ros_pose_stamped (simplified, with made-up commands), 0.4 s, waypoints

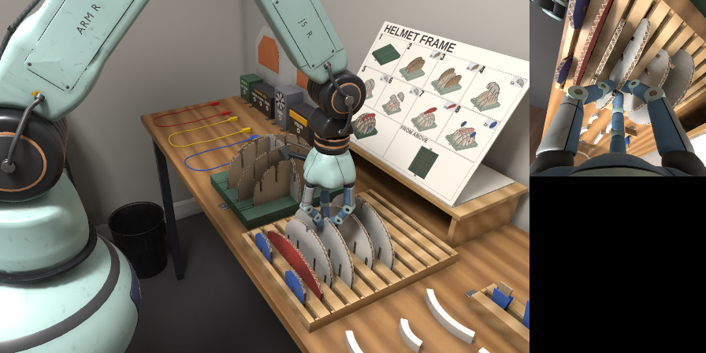R 433 -74 90, -1 0 -100, 100 1 -1, 9, tips 0 -13 147, 9 6 147, -11 7 147. Base. Camera 34 -594 587, 39 75 -53, 88 -47 -1
pose: {position: {x: 0.4331, y: -0.0736, z: 0.0900}, orientation: {x: -0.703, y: -0.711, z: 0.002, w: 0.002}}
gripper: {position: 0.0085}
thumb: {thumb_x: 0.0000, thumb_y: -0.0131, thumb_z: 0.1471}
index: {index_x: 0.0093, index_y: 0.0061, index_z: 0.1472}
middle: {middle_x: -0.0107, middle_y: 0.0066, middle_z: 0.1470}
base: {forward: 0.0000, left: 0.0000, turn_left: 0.000}

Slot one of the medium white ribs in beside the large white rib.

pose: {position: {x: 0.4333, y: -0.0731, z: 0.1241}, orientation: {x: -0.703, y: -0.711, z: 0.002, w: 0.002}}
gripper: {position: 0.0003}
thumb: {thumb_x: 0.0000, thumb_y: 0.0023, thumb_z: 0.1385}
index: {index_x: -0.0102, index_y: -0.0062, index_z: 0.1336}
middle: {middle_x: 0.0077, middle_y: -0.0043, middle_z: 0.1342}
base: {forward: 0.0000, left: -0.0001, turn_left: 0.000}
